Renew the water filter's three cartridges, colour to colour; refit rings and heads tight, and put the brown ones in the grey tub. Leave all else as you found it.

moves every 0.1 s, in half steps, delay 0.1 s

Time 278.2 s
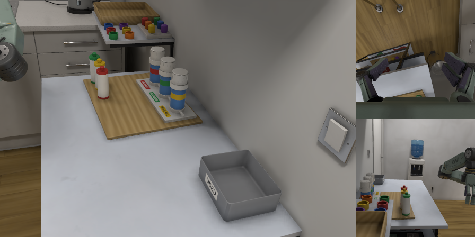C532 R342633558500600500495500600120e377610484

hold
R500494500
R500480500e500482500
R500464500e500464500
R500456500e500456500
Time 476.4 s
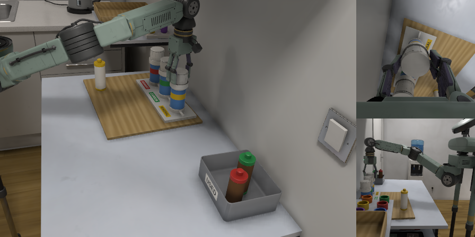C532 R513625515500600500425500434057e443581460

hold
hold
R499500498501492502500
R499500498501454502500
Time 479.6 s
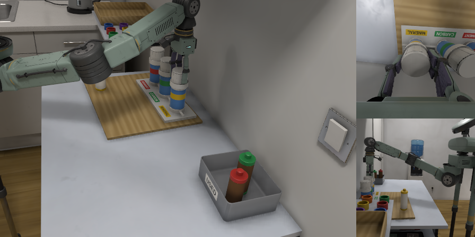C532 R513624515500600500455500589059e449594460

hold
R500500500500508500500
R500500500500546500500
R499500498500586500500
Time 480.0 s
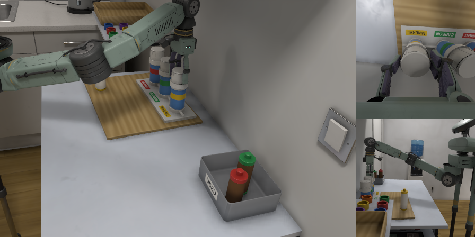C532 R513624515500600500461500592068e449594460

R499500498500604500500
R500500500500608500500
R500500500500608500500
R500500500500608500500
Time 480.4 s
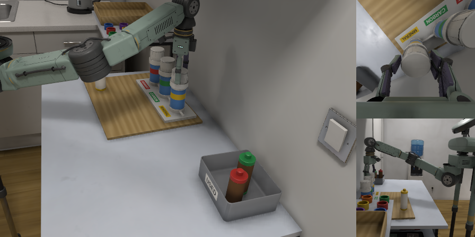C532 R513624515500600499546500589068e448592459

R500500500502606499500
R500500500502606499500
R500500500500608500500
R500500500500608500500
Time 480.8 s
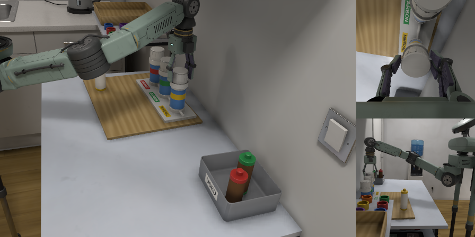C532 R513624515500600500593500538068e447590459

R500500500500608500500
R500500500500608500500
R500500500502606499500
R500498500502608499500
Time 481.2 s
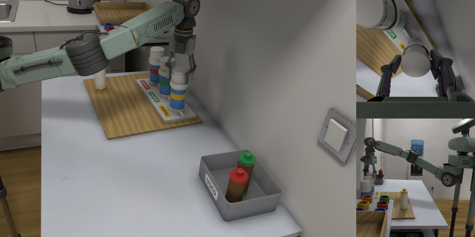C532 R513624515500600500591500459068e446588459

R499500498500606500500
R500500500500608500500
R501500502500608500500
R500498500500608500500
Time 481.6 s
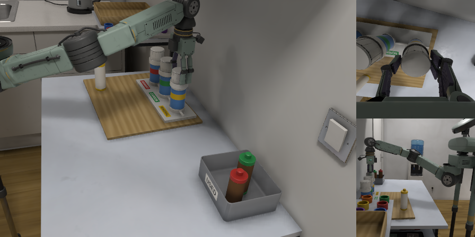C532 R513624515500600500533500406068e445585460

R500500500500606500500
R500500500500608500500
R500500500500608500500
R500500500500600500500
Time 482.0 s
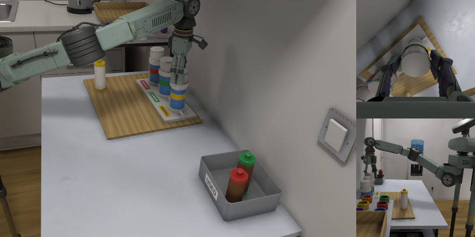C532 R513624515500600500447500415068e444582460

R500500500500564500500
R500500500500522500500
R500500500
hold
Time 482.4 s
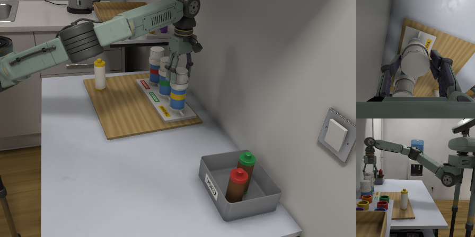C532 R513624515500600500425500434068e443581460

R500500500500500500480
hold
hold
hold
hold
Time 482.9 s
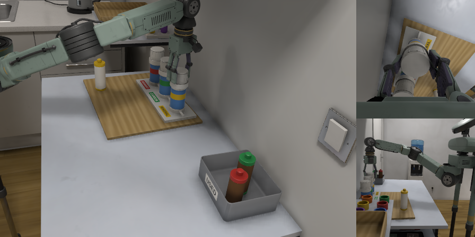C532 R513624515500600500425500434057e443581461

hold
R497500499500492500500
R499500498500454500500
R499500498500414500500
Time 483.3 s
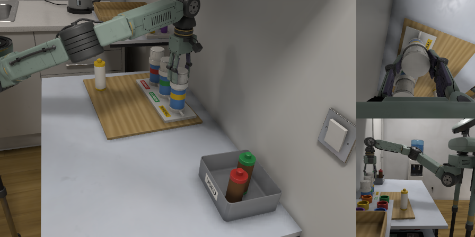C532 R513624515500600500435500424056e443581460

R499500498500396500500
R500500500500394500500
R500500500500392500500
R500500500500394500500
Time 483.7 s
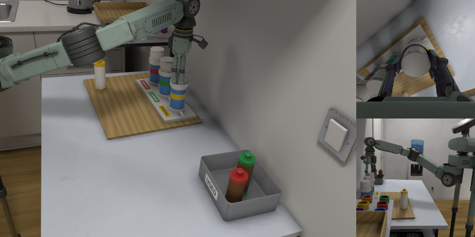C532 R513624515500600500498500400056e445584460

R500500500500392500500
R500500500500392500500
R500500500500390500500
R500500500500392500500
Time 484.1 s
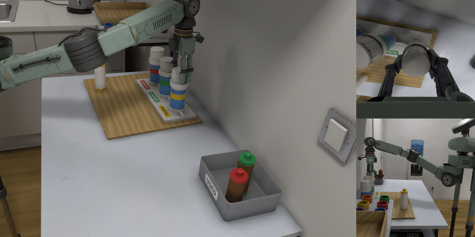C532 R513624515500600500572500430056e446587459

R498500501500394500500
R499500503500392500500
R499500503500392500500
R498500501500392500500
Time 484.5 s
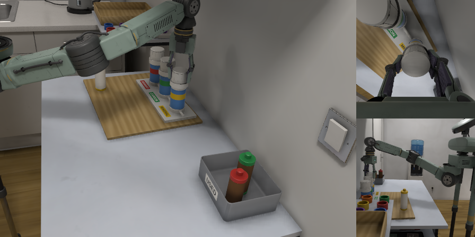C532 R513624515500600500600500503056e447590459

R498500501500392500500
R498500501500394500500
R498500501500392500500
R496500502500394500500
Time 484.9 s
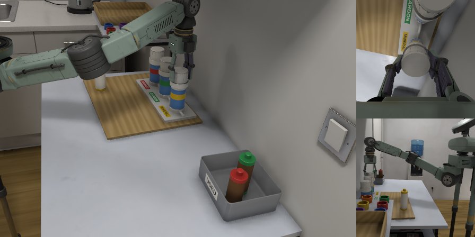C532 R513624515500600500559500580056e448592459

R496500502500392500500
R496500502501394502500
R496500502499394503500
R496500502498398501500
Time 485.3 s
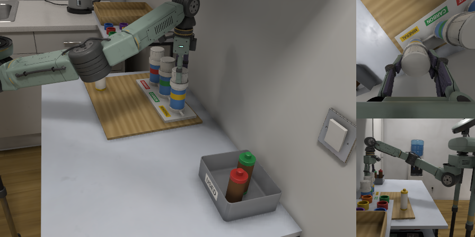C532 R513624515500600500492500600056e449593460

R496500502500438500500
R496500500498476501500
hold
hold
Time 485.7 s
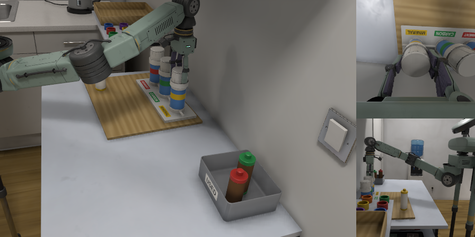C532 R513624515501600500456500590056e449594459

R496500502499500503512
hold
hold
hold
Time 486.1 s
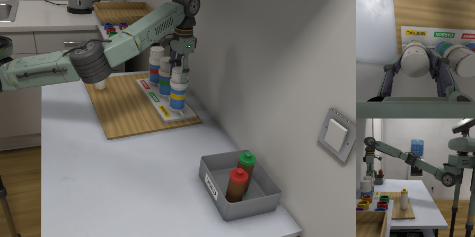C532 R513624515500600500455500589068e449594460

R500500500500508500500
R500500500500546500500
R502500499500586500500
R502500499500606500500
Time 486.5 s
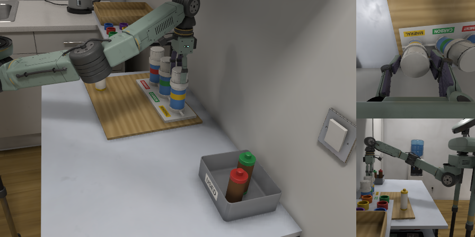C532 R513624515500600500487500599068e449593460

R500500500500606500500
R500500500500606500500
R500500500500608500500
R500500500500608500500
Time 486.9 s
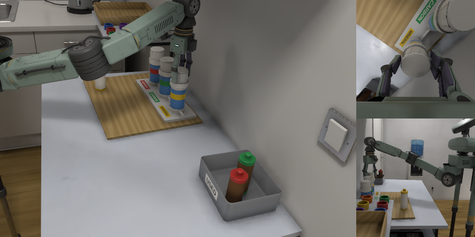C532 R513624515500600500563500577068e448591460

R500500500500606500500
R500500500500608500500
R500500500500608500500
R500500500500606500500
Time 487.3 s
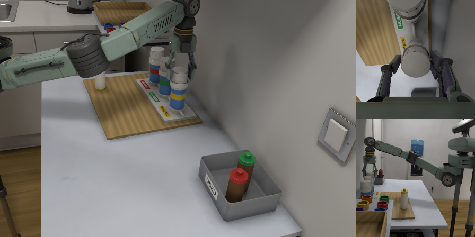C532 R513624515500600500600500499068e447589460

R499500498500608500500
R499500498500608500500
R500500500500606500500
R500500500500608500500
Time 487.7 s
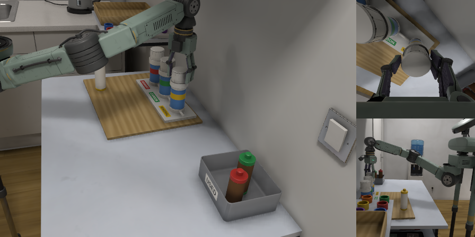C532 R513624515500600500568500426068e446587460

R500500500500610500500
R500500500499606498500
R501500502500608500500
R500500500500608500500
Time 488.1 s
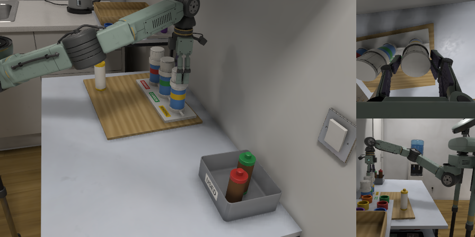C532 R513624515500600500493500400068e445584460

R500498500500606500500e496492502
R500500500500606500500
R500500500500602500500
R500500500500562500500
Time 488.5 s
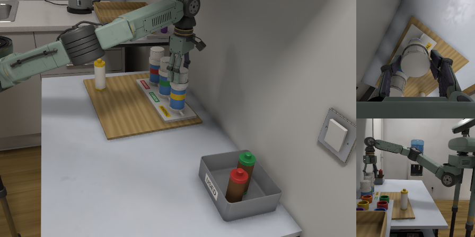C532 R513624515500600500431500427068e444582460

R500498500500522500500
R500500500
hold
R500500500500498500480
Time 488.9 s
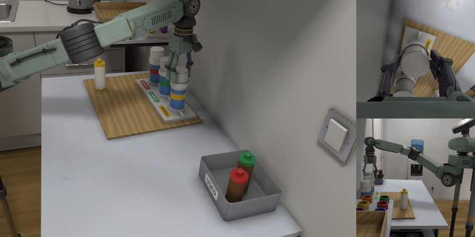C532 R513624515500600500425500434068e443581460

R500500500
hold
hold
hold
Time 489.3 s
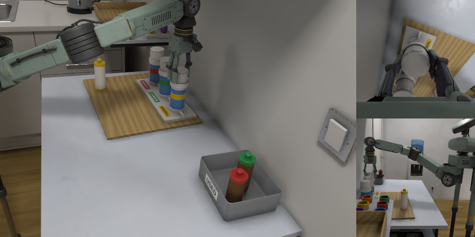C532 R513624515500600500425500434057e443581460

hold
R500500500500492500500
R500500500500456500500
R500500500500416500500
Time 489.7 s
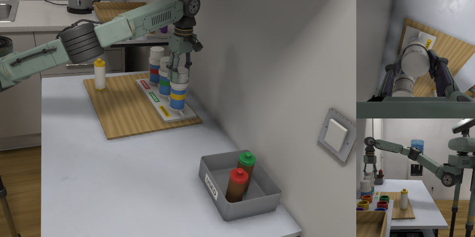C532 R513624515500600500435500424056e444582460

R500500500500396500500
R500500500500392500500
R500500500500392500500
R500500500500394500500
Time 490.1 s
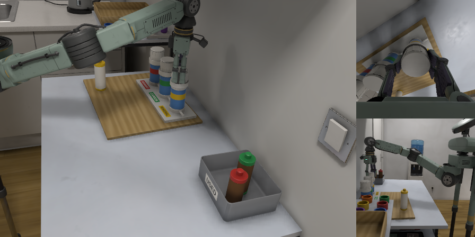C532 R513623515500600500508500400056e445585460

R500500500500392500500
R500500500500390500500
R501500502500390500500
R499500503500394500500
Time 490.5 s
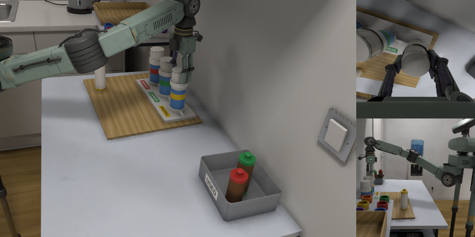C532 R513623515500600500584500446056e446588460

R499500503500394500500
R499500503500392500500
R499500503500392500500
R499500503500392500500
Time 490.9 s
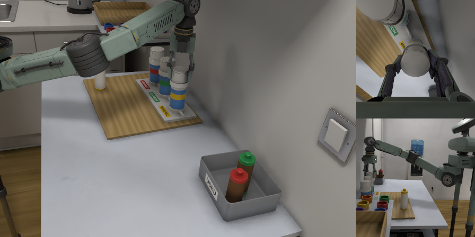C532 R513623515500600500597500522056e447590460

R499500503500392500500
R498500501500392500500
R496500502500392500500
R496500502500394500500
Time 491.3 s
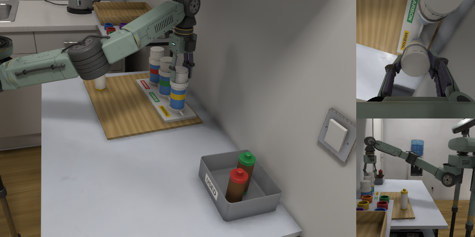C532 R513623515500600500559500581056e448592460

R496500502500392500500
R496498502501392502500
R496496502499390503500
R496496502498400501500
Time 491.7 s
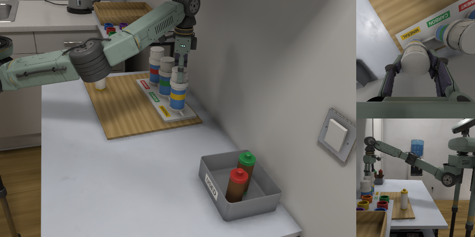C532 R513623515500600500473500596056e449593460

R496496500500436500500
hold
R498498501499496503500
hold
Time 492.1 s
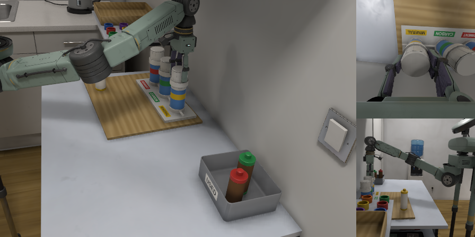C532 R513623515500600500455500589056e449594460

hold
R497476499
R497452499
R496438500
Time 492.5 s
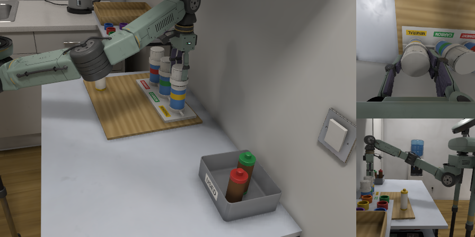C532 R513617515500600500455500589056e448591462

R490442498
R474454490500504500500
R453474481502506499500
R431500475502506499500
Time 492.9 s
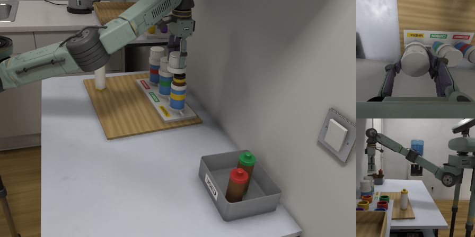C532 R507608513501600500457500590056e446586459

R416522473500508500500e467504412
R415548475499508503500e460504413
R421568479500508504500e463516420
R437582481502510504500
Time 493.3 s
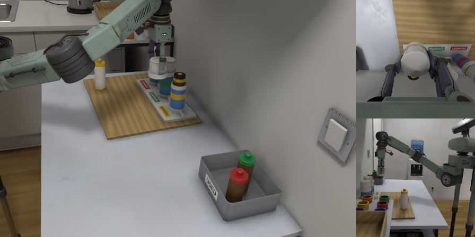C532 R490617508501600500462501593056e438588441

R451596482501510502500
R467600484501508502500
R478602485501508502500e480522463
R490598487501508502500e481512471
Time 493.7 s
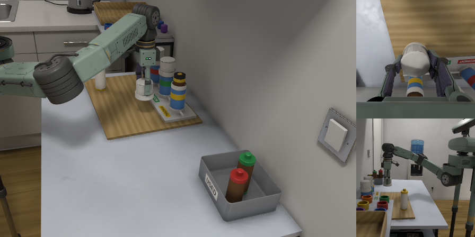C532 R482638504501600500469500595056e434596430

R498586490500508500500e491524480
R500564496e499528487
R499542498
R500520500
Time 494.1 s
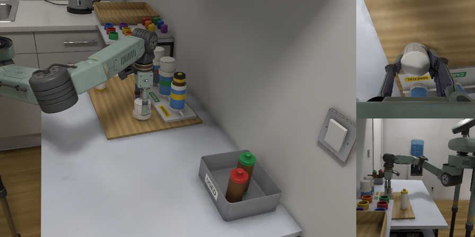C532 R481653503500600500472500596056e433601427

R500506500
hold
hold
R500504500501500502519
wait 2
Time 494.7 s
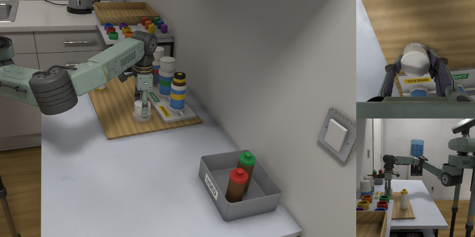C532 R481654503500600500472500596059e433601427

hold
hold
hold
R500488500
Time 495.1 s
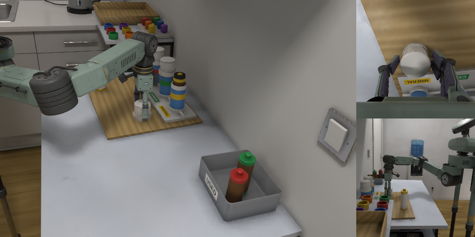C532 R481654503500600500472500596075e433601427

R500466500
R500440500
R501418502
R506406504
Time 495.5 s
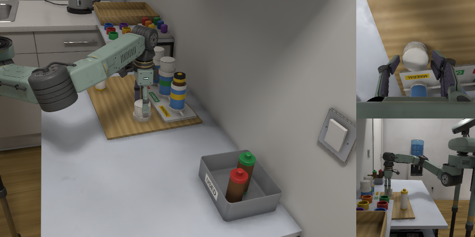C532 R481645503500600500472500596075e432596428

R514402507
R528404510
R543414514
R561426521
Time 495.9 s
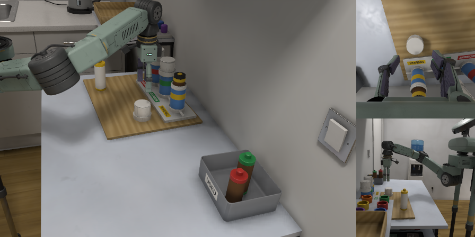C532 R486623504500600500472500596075e435587437

R575446527
R585466531
R587486535
R580502533
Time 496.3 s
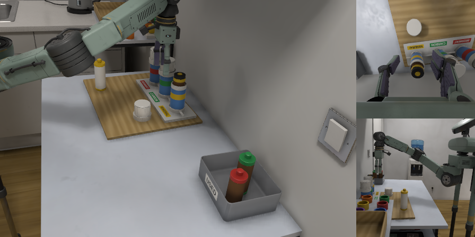C532 R502613510499600501472499596075e443584455

R556516524
R534520514
R515514504
R503508501
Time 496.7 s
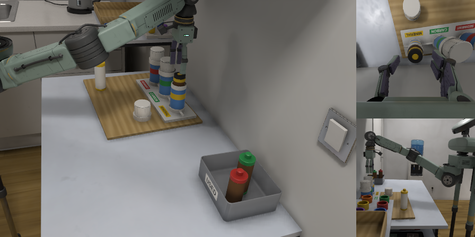C532 R513615515499600500472500596075e446585463

hold
hold
R502500499
hold
hold
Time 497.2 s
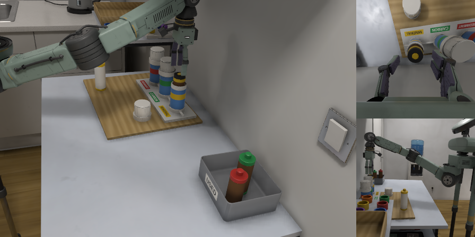C532 R513616515500600500472500596075e446586463

hold
R500520500500500500485
R502538499
R504544498
R502540499
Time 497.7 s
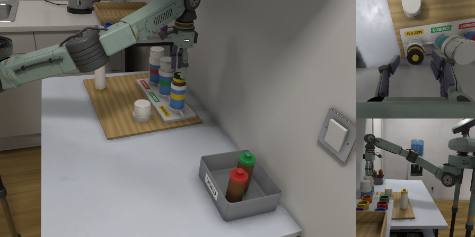C532 R513622515500600500472500596064e447589460

R500530500
R500518500
R500508500
hold
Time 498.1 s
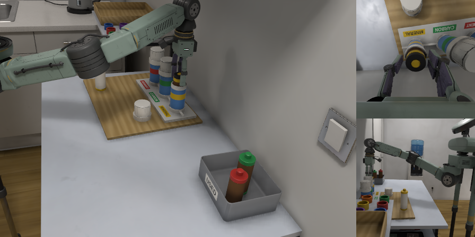C532 R513627515500600500472500596061e447591459

hold
R500500500500500500472
hold
hold
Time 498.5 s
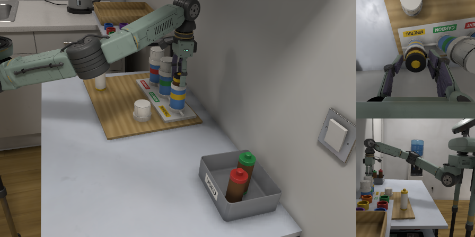C532 R513627515500600500472500596055e447591459

hold
hold
hold
hold
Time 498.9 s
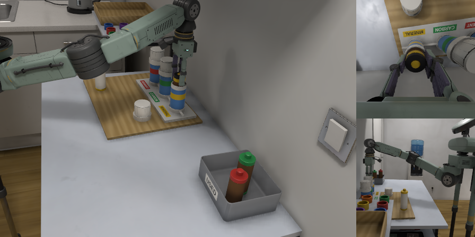C532 R513627515500600500472500596042e447591459

hold
R500496500
R500480500
R498456501
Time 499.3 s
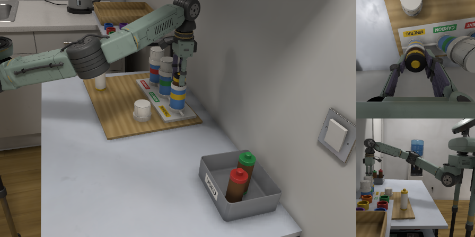C532 R513625515500600500472500596042e447590459

R498430501
R500410500499500498500
R498406501
R497410503
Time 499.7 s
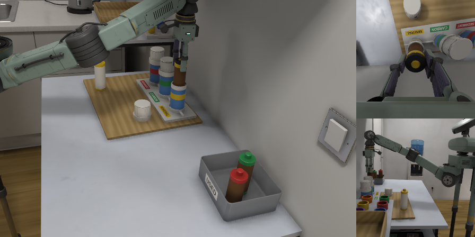C532 R513607515500600500472500596042e445582467

R492434512
R485456522
R481476528
R481490528500498500500
